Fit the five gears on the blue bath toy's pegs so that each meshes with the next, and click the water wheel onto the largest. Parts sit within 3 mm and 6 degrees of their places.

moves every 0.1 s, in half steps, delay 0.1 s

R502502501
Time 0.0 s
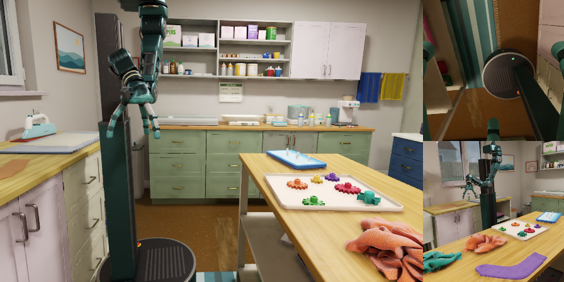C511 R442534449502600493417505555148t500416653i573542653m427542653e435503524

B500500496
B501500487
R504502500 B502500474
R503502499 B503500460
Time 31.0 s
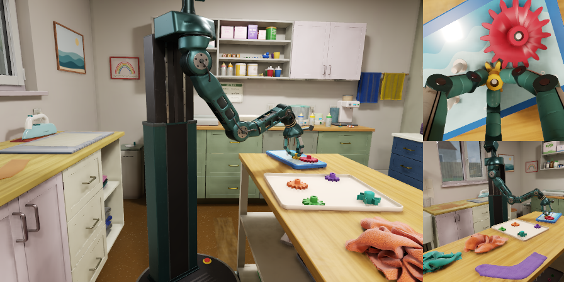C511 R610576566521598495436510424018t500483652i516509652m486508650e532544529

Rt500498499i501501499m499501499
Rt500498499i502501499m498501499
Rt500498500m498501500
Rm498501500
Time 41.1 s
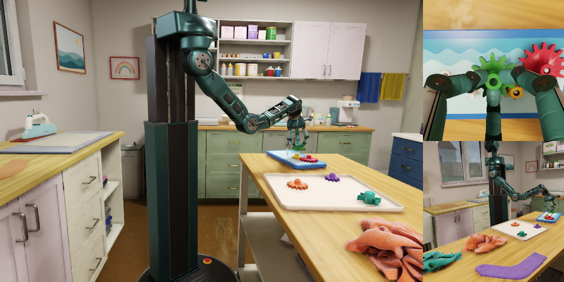C511 R616566576523597505474511404014t500484651i514508651m488507650e542535532

R507518499502500501500t501528482i466477468m531484475
R505520498t501528482i466477468m530484475
R503518499t501528482i466477468m530484475
R500516500t501528482i466477468m530484475
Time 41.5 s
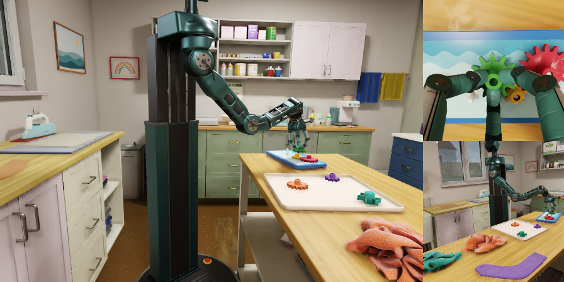C511 R617569576523597506474512404014t500484651i514508651m488507650e542536531

R500516500t501528482i466477468m530484476
R498524499t501528482i466477469m530484476
R498534499t501528482i466477469m530484476
R500542500t501528482i466477469m530484476
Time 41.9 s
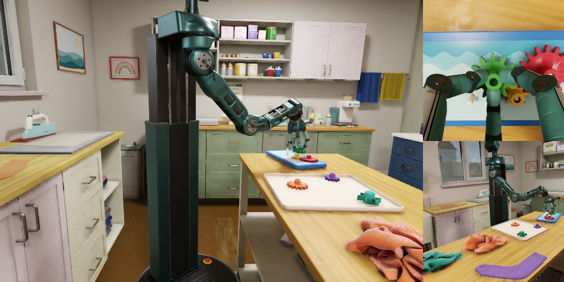C511 R616570576525597507474513404014t500484651i515509651m489506649e541537531

R502548501t501528482i466477469m529485477
R509544499i465480470m530483475
hold
R513516499
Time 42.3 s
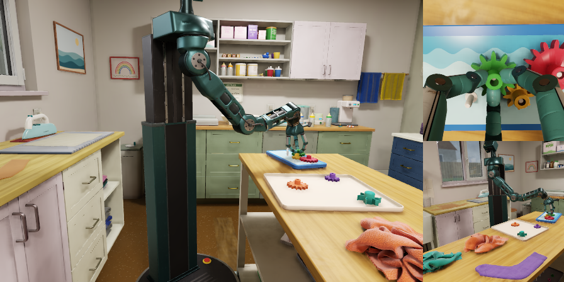C511 R615574576524597506474513404013t500484651i515509651m490506648e542536531

hold
hold
R511506500497498503500
R510500502493496506500
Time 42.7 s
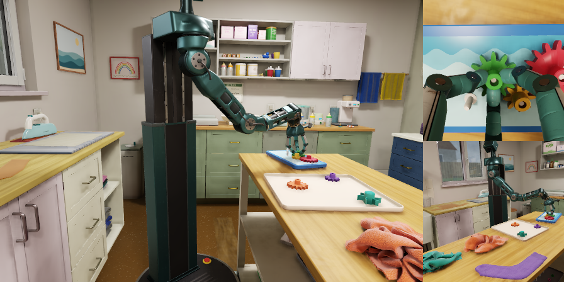C511 R615575576522597506475511404013t500484651i515509651m489506649e542536531

R508500501493496506500
R508506501
R506512501
R507512499
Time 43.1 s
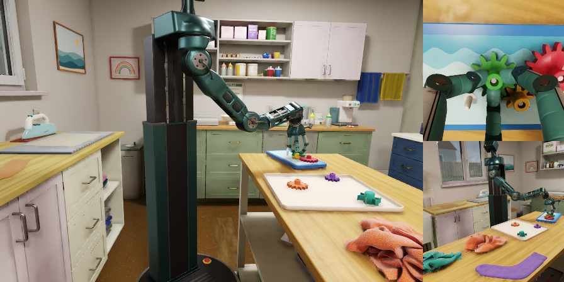C511 R615576576519598503476508403013t500484651i515509651m489506649e543534532

hold
hold
R507506499t500519490i475485483m521488486
R507504499t500505498i493496497m505497497
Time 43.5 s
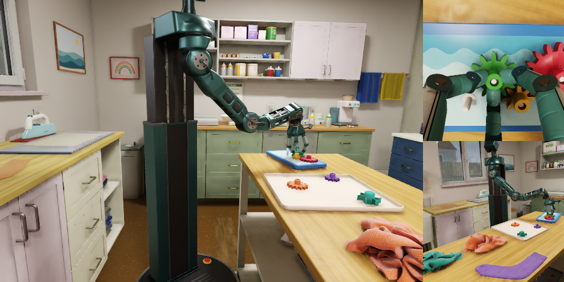C511 R615576576519598503476508403014t500484651i515509651m489506649e543535532

Rt500499500i501500500m499500500
Rt500499500m499501500
Rt500499500i501501500m499501500
Rt500498500i501501500m499501500
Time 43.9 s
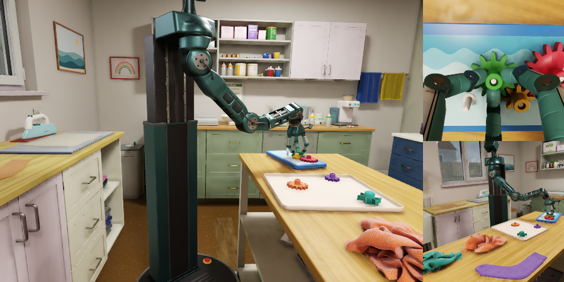C511 R615576576520598503476508403019t500481652i517510652m487508649e543535532

Rt500498499i502501499m498501499
R504504500t500498499i502501500
hold
hold
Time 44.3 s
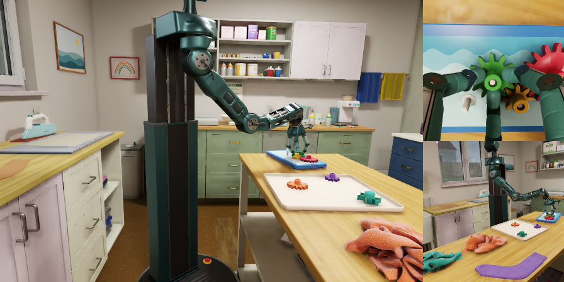C511 R616576576520598503476508403023t500479651i518511652m485509649e542535532

R502482501t500496501i504502500m495503502
R501460498t500495501i504503500m493504503
R502444486501504498500t500495501m493504503
R502444464499512497500t500498501i501501500
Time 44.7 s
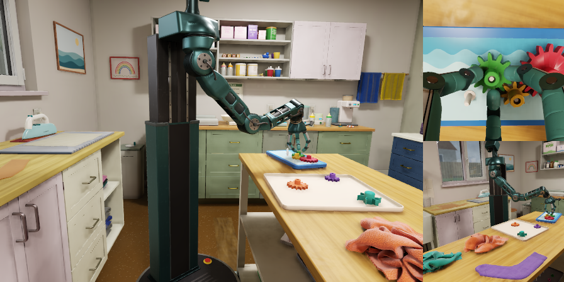C511 R617567574521598503474508404034t500474652i522513652m479512651e543535531

R506464431499520497500t500505499i492496498m505497499
R512488405501526498500t500501501i499500501m500500501
R515506393501530498500t500507498i492495497m508495497
R519510395500534496500t500498501i503501501m498501501
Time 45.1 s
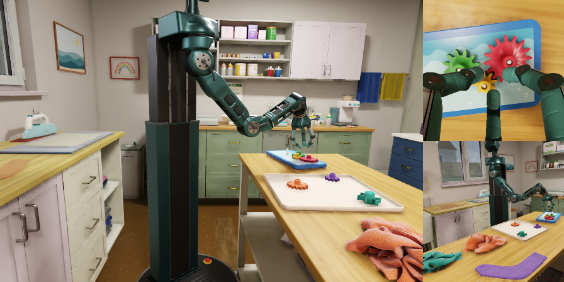C511 R618564553523597499455509411025t500479651i517510651m482510651e541539524

R520512398500536496500m498501501
R520512398500536496500
R520512398500536496500
R520512398500536496500
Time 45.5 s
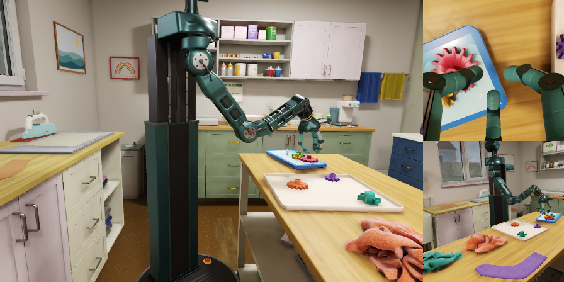C511 R622565531525596493434512426032t500476652i521512652m479512652e538543515

R519514395500532496500
R518518397500530496500
R517526405499524497500
R515532415499518497500
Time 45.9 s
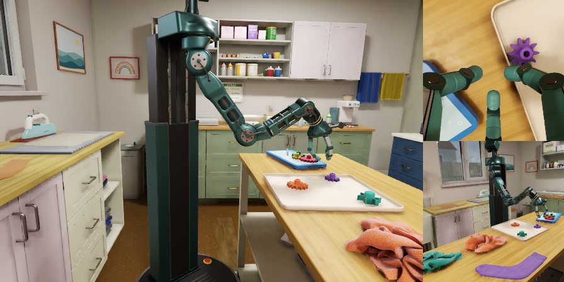C511 R624568512526596488421514440032t500476652i521512652m479512652e536544508

R512528436499510497500
R507522457
R505512478
hold
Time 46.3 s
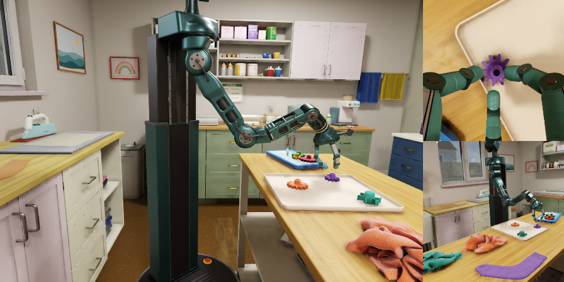C511 R626572502526596487419515444032t500476652i521512652m479512652e535545504

hold
hold
R503518499500496500500
R503532497500492500500
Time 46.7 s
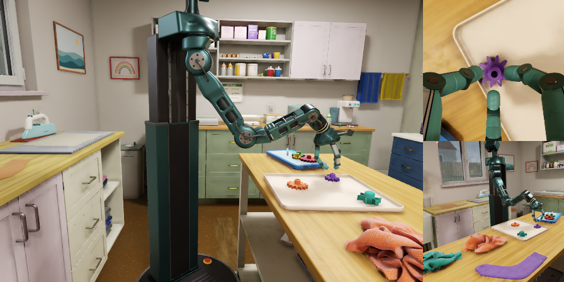C511 R626573501527595487419515443032t500476652i521512652m479512652e535545504

R502534496
R503530499500496500500
R502526501
R503520499t500503500i498499500m502499500
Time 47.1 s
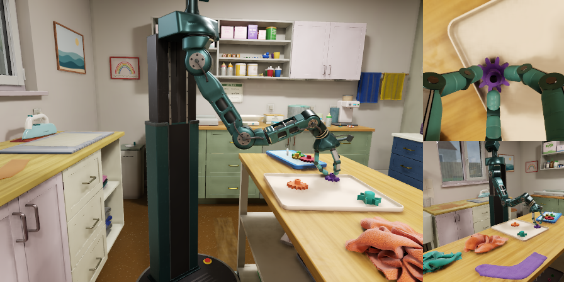C511 R626579501527595488422515440032t500476652i521512652m479512652e533546503

R503514499t500505500i497498500m504498500
R504510500
Rt500505500i496498500m504498500
R504508500t500505500i496498500m498501500
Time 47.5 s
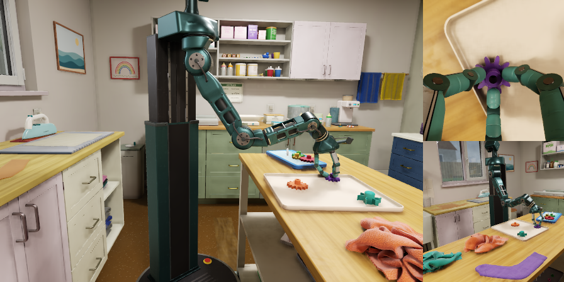C511 R625580501527595488422515440022t500481653i518510652m484510652e533546503

Rt500504500
Rt500505497i494497497m506497497
Rt500517491i479488487m522488488
Rt500527483i467481474m533481476
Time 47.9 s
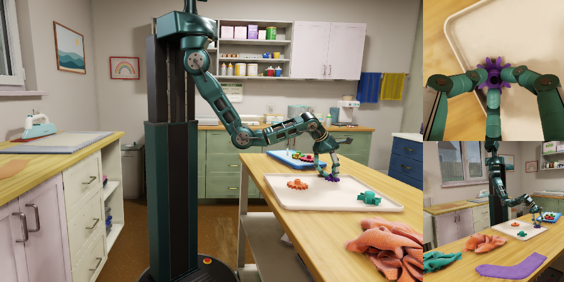C511 R625581501527595488422515440016t500484652i516509652m487507650e534546503

Rt500529481i464479470m532482474
Rt500523486i469482477m525486482
R506506502t500519489i473484482m521488486
R505506504
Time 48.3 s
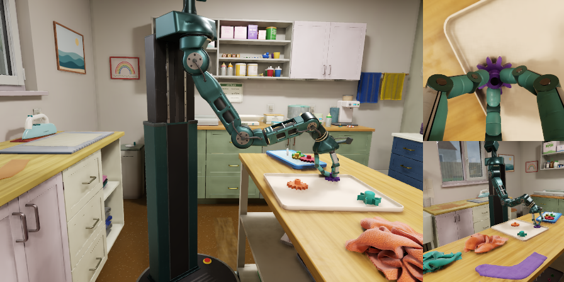C511 R625580501527595488422515440014t500485651i515509651m489507649e534546504

Ri473484481
hold
R506506501
hold
R506496502
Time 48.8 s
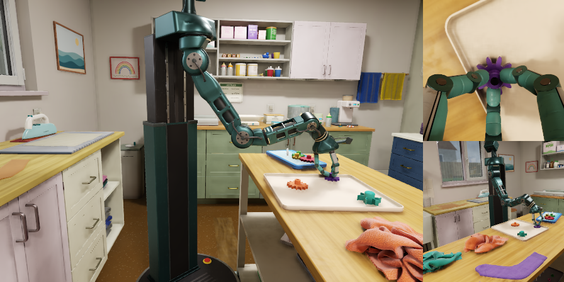C511 R625580502527595488422515440014t500485651i516509651m489507649e534546504

R506478502
R505458504500498500500
R504444506502496501500
R499440517501492503500i474483481m522489486
